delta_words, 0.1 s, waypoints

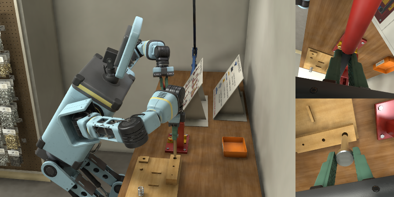R 101 876 1479, 0 100 0, 16 0 99, 29. L 70 825 1883, 4 87 -49, 100 1 10, 14. Base. Camera 1041, -1 42 91, 100 3 0

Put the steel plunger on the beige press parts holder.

R down 41 tipaway 0 close 28 L up 1 tipaway 0 close 14 B500500500
